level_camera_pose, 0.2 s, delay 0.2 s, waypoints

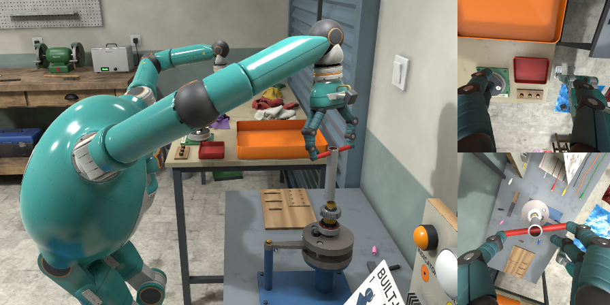R 218 338 831, 9 99 -13, -89 2 -45, 82, tips 0 -53 145, 12 58 146, -12 35 146. L -38 473 1639, 1 100 0, 1 0 -100, 126, tips 0 75 145, 12 -74 147, -12 -74 147. Base. Camera 726, -1 38 92, 100 2 0
R555584458509599487411502455082t500500500i500500500m500500500 L491618660501600500501500400126t500500500i500500500m500500500 B500500500

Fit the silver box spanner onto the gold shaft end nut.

R555584457509599487411502454068t500514501i500477500 L491618660500600500501500400126
